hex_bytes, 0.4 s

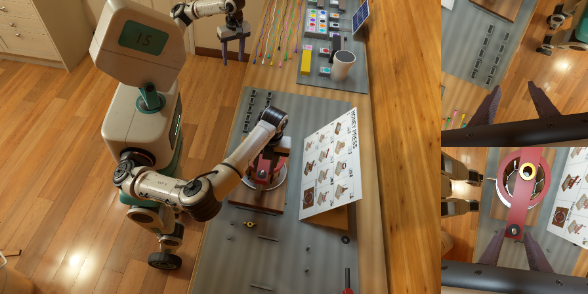R 149 890 550, 0 100 0, 99 0 -16, 44. L 54 859 1095, 0 100 0, -94 0 -35, 62. Base. Camera 1178, 0 81 59, 100 0 0

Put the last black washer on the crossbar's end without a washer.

49A81F7117FF7FF80C9EF80080080080080080083D800800800
